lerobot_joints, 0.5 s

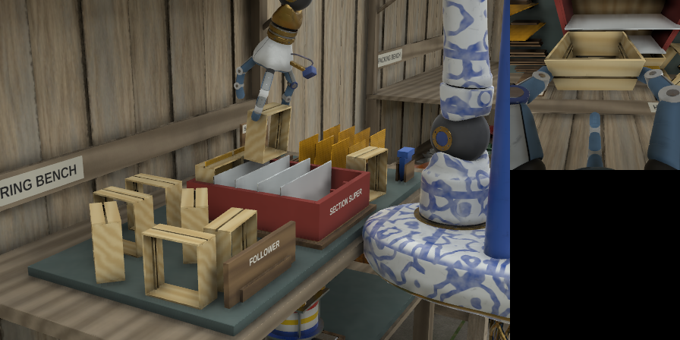R joints 24 -5 34 112 -4 50 -47, 482 61 1107, 38 -3 -92, 48 86 17, 105, tips 0 -69 146, 58 34 146, -39 22 147. Torso joints 506. Base. Camera -281 1339 1373, 50 -82 -27, -86 -51 -1
{"j1.pos": 24.0, "j2.pos": -4.6, "j3.pos": 33.8, "j4.pos": 111.7, "j5.pos": -3.7, "j6.pos": 50.4, "j7.pos": -47.4, "grip.pos": 74, "thumb_x.pos": 0.0, "thumb_y.pos": -69.1, "thumb_z.pos": 146.3, "index_x.pos": 58.2, "index_y.pos": 34.3, "index_z.pos": 146.4, "middle_x.pos": -39.3, "middle_y.pos": 22.3, "middle_z.pos": 146.7, "t1.pos": 506.4, "forward.pos": 0.0, "left.pos": 0.0, "turn_left.pos": 0.0}

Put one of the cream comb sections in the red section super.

{"j1.pos": 23.8, "j2.pos": -5.6, "j3.pos": 33.8, "j4.pos": 114.6, "j5.pos": -3.8, "j6.pos": 47.6, "j7.pos": -46.5, "grip.pos": 63, "thumb_x.pos": -1.0, "thumb_y.pos": -57.5, "thumb_z.pos": 147.5, "index_x.pos": 47.9, "index_y.pos": 19.7, "index_z.pos": 147.5, "middle_x.pos": -39.0, "middle_y.pos": 22.1, "middle_z.pos": 146.7, "t1.pos": 506.4, "forward.pos": 0.1, "left.pos": -0.1, "turn_left.pos": 0.0}
